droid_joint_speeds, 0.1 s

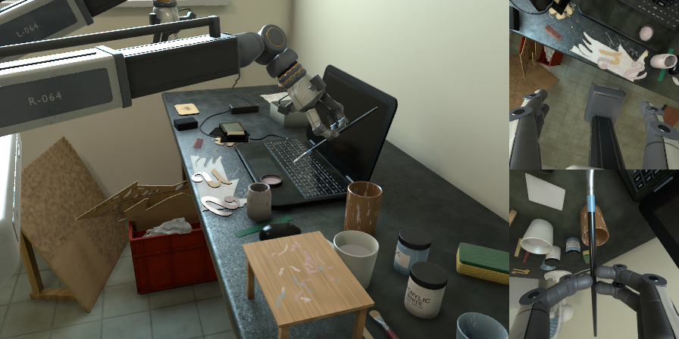R joints -13 93 210 -38 -71 -17, 781 -148 241, 48 -49 -73, 79 61 11, 2, tips 0 -11 129, 12 9 130, -12 8 130. L joints 10 111 97 0 -111 90, 527 257 329, 0 0 -100, 17 -99 0, 126, tips 0 75 145, 12 -74 147, -12 -74 147. Torso joints 686. Camera 241 -839 579, 39 81 -44, 90 -44 1

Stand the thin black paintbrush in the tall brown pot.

[0.20, -0.12, 0.070, -0.47, 0.56, -0.09, 1.00, 0.000, 0.000, 0.000, 0.000, 0.000, 0.000, 0.000, 0.000, 0.000, 0.00, 0.00, 0.000, 0.00, 0.00, 0.00, 0.00, 0.000, 0.000, 0.000, 0.000, 0.000, 0.000, 0.000, 0.000, 0.000, 0.000]
